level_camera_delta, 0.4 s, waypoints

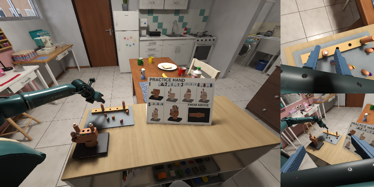R 226 66 122, -67 35 66, 69 -3 72, 110. L -267 468 555, 17 86 49, 94 0 -34, 34. Base. Camera 582, 0 59 81, 100 0 0

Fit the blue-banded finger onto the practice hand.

R500500500 L500544499500500500500
